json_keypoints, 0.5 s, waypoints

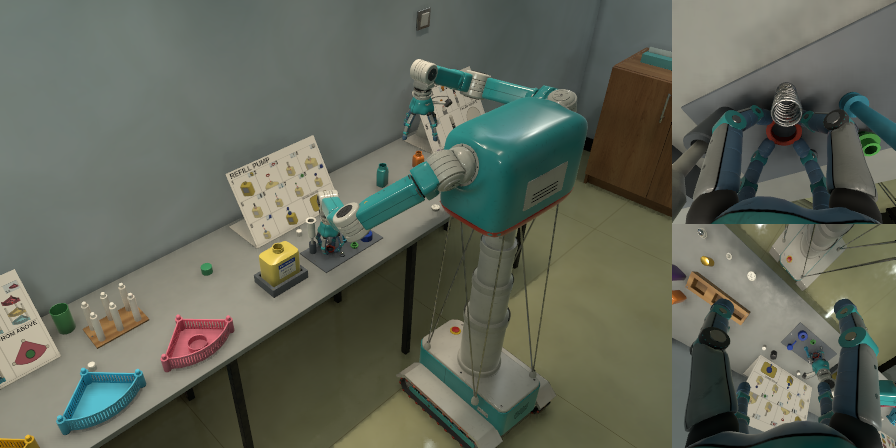R 349 63 422, 0 0 -100, 0 100 0, 126, tips 0 -73 123, 72 0 123, 0 72 123, -72 0 123. L 440 405 18, 0 1 -100, 44 -90 -1, 35, tips 0 24 122, 24 0 122, 0 -24 122, -24 0 122. Base. Camera -946 1393 1396, 65 -48 -60, -61 -79 -3
{"right": {"points": [348.9, 63.4, 541.5, 348.7, -9.7, 421.6, 348.7, 136.4, 421.5], "thumb": [0.0, -72.5, 123.2], "index": [72.4, 0.0, 123.3], "middle": [0.0, 72.4, 123.3], "ring": [-72.4, 0.0, 123.3]}, "left": {"points": [439.3, 403.6, 137.6, 451.6, 379.9, 17.4, 427.6, 429.6, 17.8], "thumb": [0.0, 24.3, 122.3], "index": [24.3, 0.0, 122.1], "middle": [0.0, -24.3, 122.1], "ring": [-24.1, 0.0, 121.9]}, "base": [0.0, 0.0, 0.000]}

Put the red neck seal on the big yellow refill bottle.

{"right": {"points": [349.1, 63.2, 541.4, 349.0, -9.9, 421.4, 349.0, 136.2, 421.4]}, "left": {"points": [418.3, 406.0, 163.9, 426.7, 388.7, 43.7, 409.6, 425.2, 44.0], "thumb": [0.0, 21.9, 121.3], "index": [20.9, 0.0, 121.2], "middle": [0.0, -20.9, 121.2], "ring": [-20.3, 0.0, 121.0]}, "base": [0.3, 0.0, 0.000]}
